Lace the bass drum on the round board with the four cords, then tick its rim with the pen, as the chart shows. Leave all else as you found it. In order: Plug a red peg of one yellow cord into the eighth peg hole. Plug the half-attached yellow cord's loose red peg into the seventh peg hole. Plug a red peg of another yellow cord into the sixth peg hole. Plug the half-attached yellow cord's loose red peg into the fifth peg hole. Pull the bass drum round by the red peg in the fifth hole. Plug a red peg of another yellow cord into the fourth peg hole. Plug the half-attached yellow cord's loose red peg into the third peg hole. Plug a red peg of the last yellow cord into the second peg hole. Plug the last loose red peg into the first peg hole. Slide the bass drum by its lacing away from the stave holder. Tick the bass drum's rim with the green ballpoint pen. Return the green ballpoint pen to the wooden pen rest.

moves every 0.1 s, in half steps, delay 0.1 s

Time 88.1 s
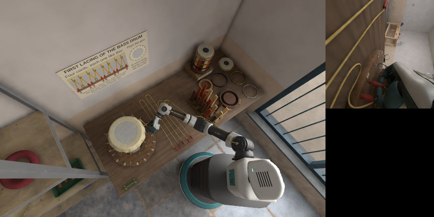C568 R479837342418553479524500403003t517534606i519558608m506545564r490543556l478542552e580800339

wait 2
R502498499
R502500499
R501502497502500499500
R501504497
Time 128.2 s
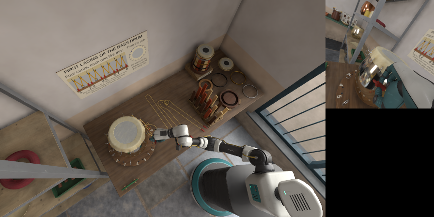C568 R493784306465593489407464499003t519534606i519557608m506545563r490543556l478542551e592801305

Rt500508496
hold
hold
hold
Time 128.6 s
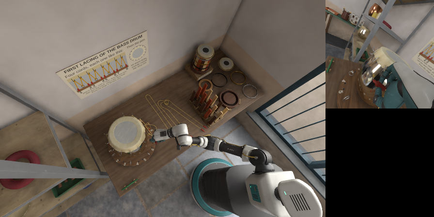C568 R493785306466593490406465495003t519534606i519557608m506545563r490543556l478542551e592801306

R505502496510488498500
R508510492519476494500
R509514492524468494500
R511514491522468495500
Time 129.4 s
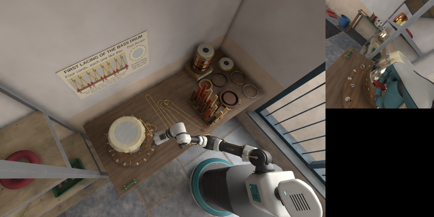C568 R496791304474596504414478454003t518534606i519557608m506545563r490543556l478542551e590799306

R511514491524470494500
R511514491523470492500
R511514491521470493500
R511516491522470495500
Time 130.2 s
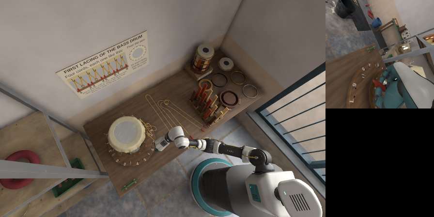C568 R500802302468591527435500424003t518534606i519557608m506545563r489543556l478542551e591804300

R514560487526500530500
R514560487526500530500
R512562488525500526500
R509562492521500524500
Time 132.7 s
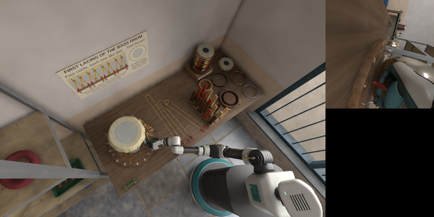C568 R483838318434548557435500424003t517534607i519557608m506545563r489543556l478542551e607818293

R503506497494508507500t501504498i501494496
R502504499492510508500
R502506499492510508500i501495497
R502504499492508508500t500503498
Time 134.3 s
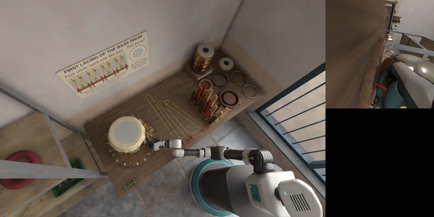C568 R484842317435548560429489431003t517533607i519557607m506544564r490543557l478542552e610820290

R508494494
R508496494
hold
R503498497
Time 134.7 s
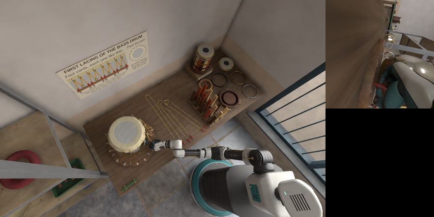C568 R486842317435548560429490431003t517533607i519557607m506544564r490543557l478542552e611821290

R503500497
hold
hold
hold
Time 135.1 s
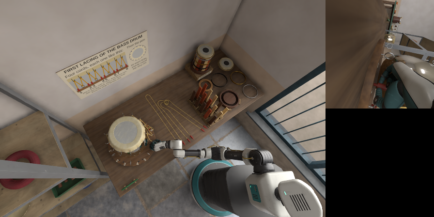C568 R486842316435547560429490431003t517533607i519557607m506544564r490543557l478542552e611821289

Rt502504498i500497499m500500501l501500500
hold
hold
hold
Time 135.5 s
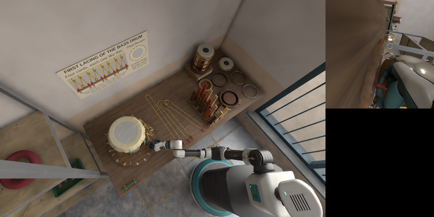C568 R486842316435548560429490431003t517533607i518557608m506544564r490543557l478542552e611821289

hold
hold
Rt501505497i501496498
Rt502511494i502491495m500500501r500499501l501499501
Rt503518489i504484490
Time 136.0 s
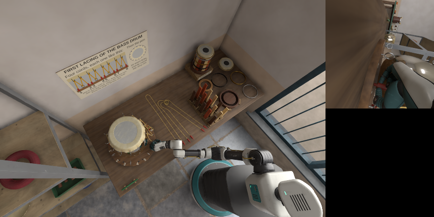C568 R486842316435548560429490431003t517533607i519557608m506544565r490543557l478542552e611821289

Rt503521487i504481487m500500499r500500499
Rl500501499
R501498497i504481488
R501502497t503521488m500500499
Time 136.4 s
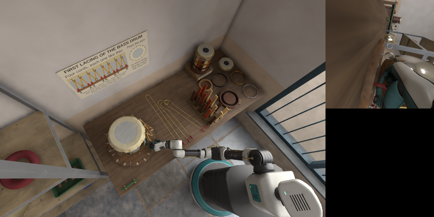C568 R486842316435548560429490431001t518534606i519556607m506545564r490543557l478541552e611821289

R503506497
R504510498
R502514499
R502514499
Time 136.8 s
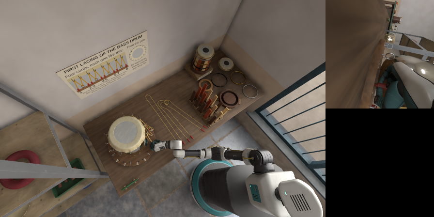C568 R486844316435547560429489431001t517535606i519556608m507545563r490543557l478542551e611821289

R504514498
R504518498
R504522498
R504524498
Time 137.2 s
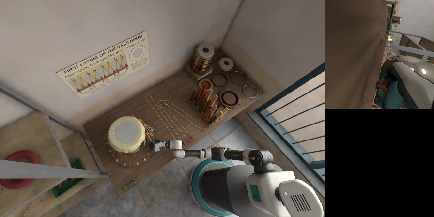C568 R485844316435547560429489431001t515535606i519556607m507545563r490543557l478542551e611821289

R504526498
R504528498
R504528498
hold
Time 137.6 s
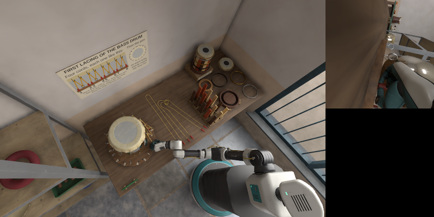C568 R485845316434546560429488431000t514535605i519556607m507545563r490543557l478542551e610821289

hold
R504526498t504513493i503487492
R504522498t501503499i501496499
R504516498t500498500i500501500
R502510499t500496502i500503500
R501504497t500494501i499507500m500500501r500500501l500500501
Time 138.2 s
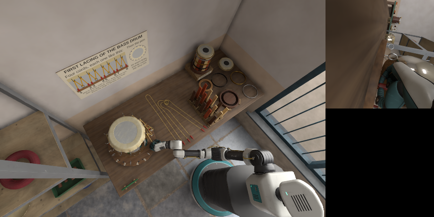C568 R486845316435547559429489431003t513534606i518558607m507545563r490543557l478542551e611821289

R501496497t503494502i499508501m500499505r500500503l501498503
R503488497t504496500i499508502m500500506r500500504l500499503
R502478499t504500500m500500506r500498505l501498505
R504474498t504501499i500499500m500500503r500499504l500499504
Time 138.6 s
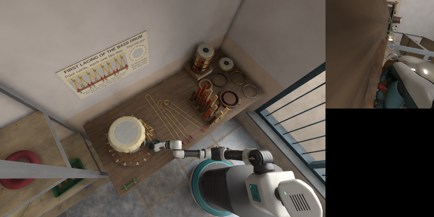C568 R485845316435548559429490431013t516528607i517566608m507544568r490542560l478540554e611821289

R502470499t501502500m500500504r500500502l501499504
R504474498t500501500m500500505r500500502l500500502
R502472499m500500504l500500502
R504474498l500500501
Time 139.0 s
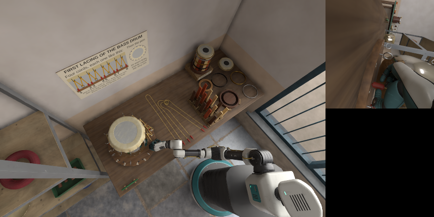C568 R486840316435548560429489431010t518529607i518565608m507544573r490541564l479539559e611821290

R502474499r500499501
R503480501
R502482499r500499501
hold
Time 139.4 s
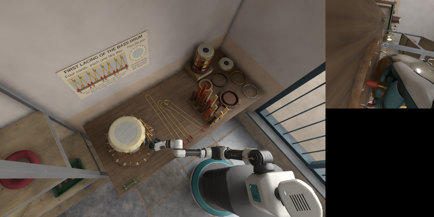C568 R486836316435548560429490431010t517530607i518565608m507544574r490540565l478539559e611821291

Rr500500501
hold
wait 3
R502498499
hold
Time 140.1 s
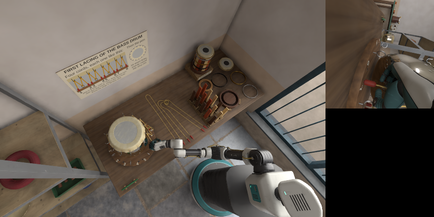C568 R486835316435548560429489431010t517530607i518565608m507544574r490540566l478539559e611821291

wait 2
Rt500505500i500495500
hold
Ri500495500
Ri501495500
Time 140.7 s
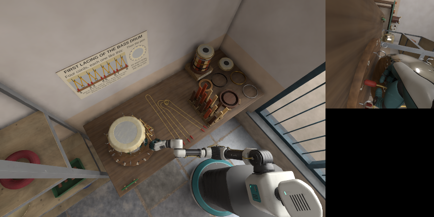C568 R486835316435548560429490431004t517534607i518561608m507544574r490540566l478539559e611821291

Rt500501500i501495500
Rt500497500i501495500
Rt500496500i500495500
Rt500499499i500499499
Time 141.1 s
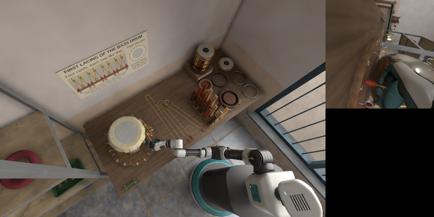C568 R486835316435548560429490431001t517534607i519555608m507544574r490540566l478539559e611821291

Rt501507497i501495497m500500499r500500499l501500499
Rt500504500i501495499m499500500r500499500l501500500
Rt500504501i500496500r500500501
Rt500503501i500497500r500500501
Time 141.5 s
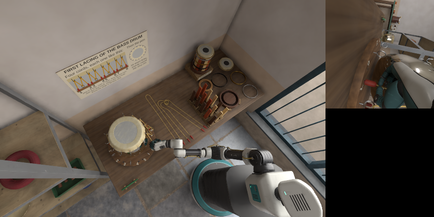C568 R486835316435548560429489431000t518536606i520551607m506544574r490540566l479539559e611821291

Rt500504500i500497499
Rt500505500
Rt500505499i500499499
Rt501503498i501497498
Rt502511493i503489493m500500498r500500497l500500498
Rt503518487i504482487m501500497
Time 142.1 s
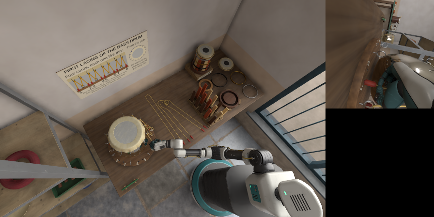C568 R486835316435548560429489431000t517539607i519551608m506544574r490540566l479539559e611821291

Rt504522485i505480484r500500497l500500497
Rm500500497r500500497
Rm500500497r500500497l501501498
Rm500500497r500500497l501501498
Rm500500497r500500497l501501498
Rm500500497l500500498
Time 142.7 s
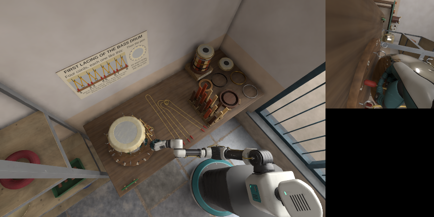C568 R486835316435548560429489431000t518539607i519550608m507544568r490540560l479540554e611821291

Rm500500497r500501497l500500498
Rm500500497l500500498
R502498499m500500497r500501498
R502502499m500501498r500501498l500501499
R502506499m500501498l500501499
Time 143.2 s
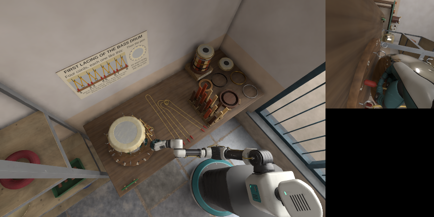C568 R486835316435547560429489431000t518539607i519550608m507544564r490541557l479541552e611821291

R502510499r499501499
R502514499r499502499l500501499
R502516499
R504520498
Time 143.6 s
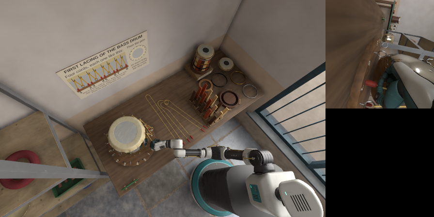C568 R486836316435547560429489431000t517539607i519550608m507545562r490543556l478542551e611821290

R504522498
R504522498497500499500
R504524498
R504530498
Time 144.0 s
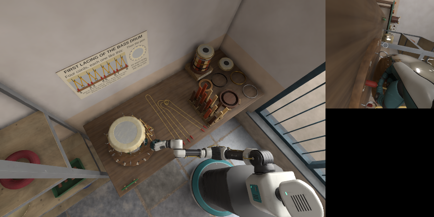C568 R486837316434547559429488431000t517539607i519551608m507545562r490543556l478542551e611821290

R502534499
R502538499
R504540498
R496502500500500500500
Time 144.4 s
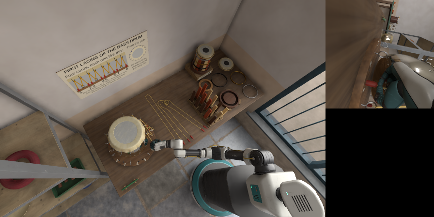C568 R486837316434546559429487431000t517539606i519551607m507545562r490543556l478542551e611821290

hold
R496502500t503521485
hold
hold
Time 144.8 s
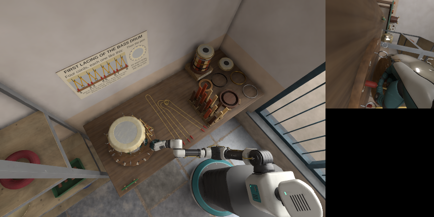C568 R485837316434546559429487431000t518539606i519550607m507545562r490543556l478542551e611821290

hold
hold
R502496499
hold
hold
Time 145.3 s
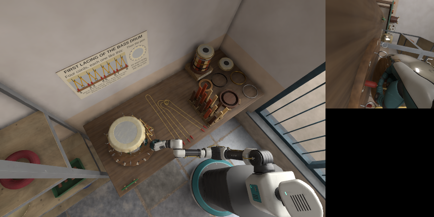C568 R485836316434546559429487431000t518539606i519550608m507545562r490543556l478542551e611821290

hold
hold
R502496499
hold
hold
hold
R502496499
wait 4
R500502500t502514490i503488490m500500502r500499502l500499501
R500506500t501500499i500503497m500499507r500498506l501498505
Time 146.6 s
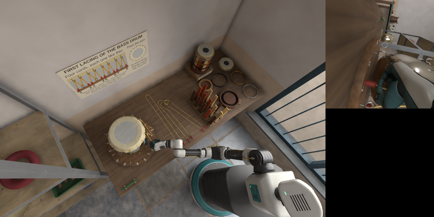C568 R485836316434546559429487431000t518539606i519551608m507545562r490543556l478542551e611821290

Rt500490500i498514500m500500507r500499506l501497506
R499504498t500488501i498515501m499499509r500498508l501498507
Rt500487501i498513501r500499505
Rt500495500i500505500l500500502
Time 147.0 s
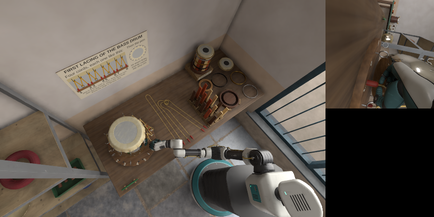C568 R485838317434546559429487431009t518530606i518564608m506544571r490540564l479539558e611821290

Rt500499500m500500502r500500501l500500501
Rt500501500i500499500
Rt500501500
hold
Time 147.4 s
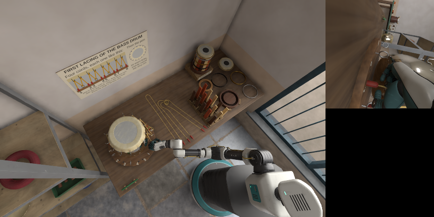C568 R485838316434546559429487431013t518527606i518567607m506543574r490540566l478539559e611821290

R504494498
R507492495
R511488491
R516482487
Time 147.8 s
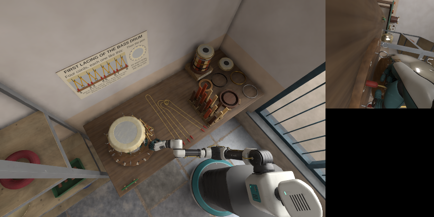C568 R485837316434546559429487431012t518528606i517566607m506543574r490540566l478539559e612821290

R522466480
R527450473
R534438468
R534434468
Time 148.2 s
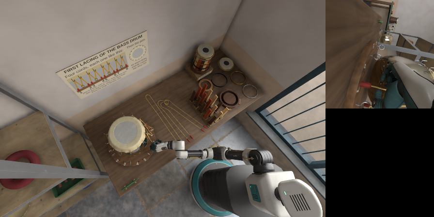C568 R490830312434546559429487431012t518528606i517566607m506543574r490540566l478539559e616823289

R528444475
R519460483
R511478491
hold
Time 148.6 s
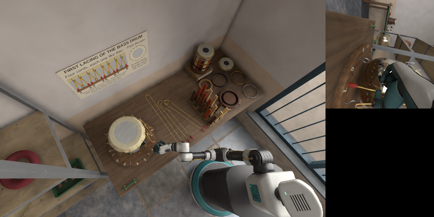C568 R495820307434546559429487431012t518528606i517566607m506543574r490540566l478539559e617824287

R501496497
hold
hold
hold
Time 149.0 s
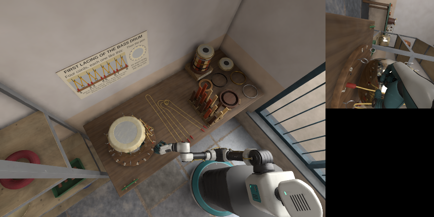C568 R495820307434546559429487431012t518528606i517566607m506543574r490540566l478539559e617824287

R507500501495500493500t500499500
R512504503488498488500
R520506506482498479500
R526510509477496473500
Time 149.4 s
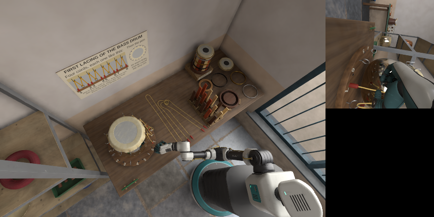C568 R497822308438555555429488431013t518527606i517566607m506543574r490540566l478539559e617823291

R527510508474496470500
R529510507474496470500
R529510507476496469500
R529510507476494469500
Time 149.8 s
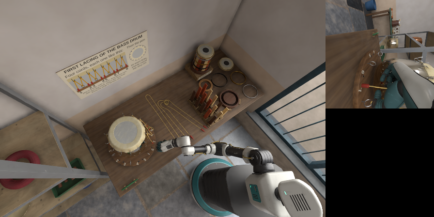C568 R503826309450576542428491431013t518527606i517566607m506543574r490540566l478539559e616820301

R531510506475496467500
R531508506475496467500
R533506505475496467500
R533506505475496467500
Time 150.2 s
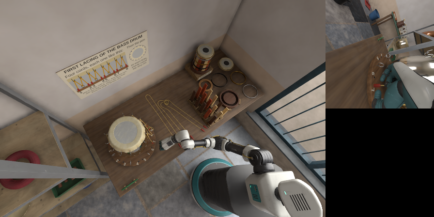C568 R510829310468591526429496430013t518527606i517566607m506543574r490540566l478539559e614814311

R535508505475496467500
R537506504476496469500
R539506505476496469500
R539506505476496469500
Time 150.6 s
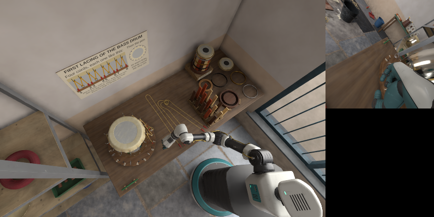C568 R518831311489599509431499428013t518527606i517566607m506543574r490540566l478539559e613809319

R539504505474498470500
R541504504473498468500
R544502507473498468500
R547502508474496470500
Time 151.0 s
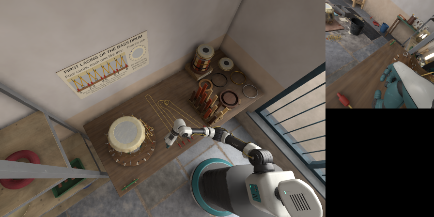C568 R527833312512599491432501427013t518527606i517566607m506543574r490540566l478539559e612804324

R550500511475498472500
R555500511472498471500
R558500514473498473500
R554504514474498474500
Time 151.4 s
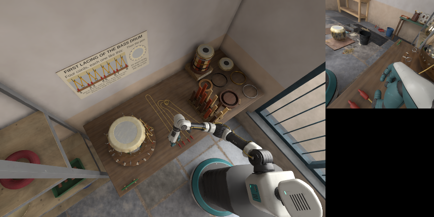C568 R538834313531591473434501425013t518527606i517566607m506543574r490540566l478539559e615799330

R542522510480500480500
R526538504489500490500
R513544499496500495500
R504536498
